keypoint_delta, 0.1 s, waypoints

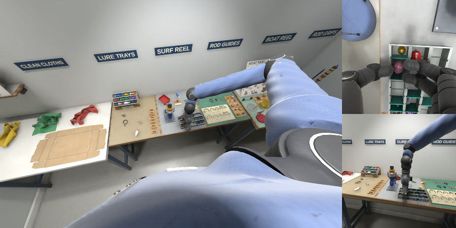R 133 906 489, 0 100 -1, -21 1 98, 18, tips 0 -23 159, 15 18 160, -15 17 161. Head -15 56. Camera 937, 0 83 55, 100 0 0

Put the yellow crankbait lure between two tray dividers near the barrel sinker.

R500494500504500483495500520t500492500i500511500m500512500 E500500
